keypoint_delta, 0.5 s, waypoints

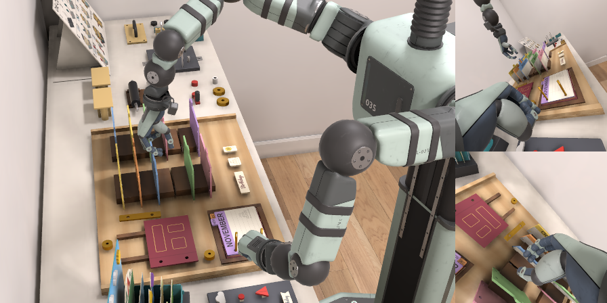R -148 905 1207, 48 88 3, -87 48 -12, 18, tips 12 24 105, 20 55 105, 6 55 105, -8 34 56. L 70 986 931, 5 92 38, 68 25 -69, 0, tips 18 -37 68, 14 -41 105, 5 -36 63, -8 -34 56. Base. Camera 1087, 0 60 80, 100 -1 0

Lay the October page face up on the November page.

R437492570399545475391510469t500500499i500500500m500500500r500500500 L500500500t501500500i499500500m500500500r500500499 B500500500
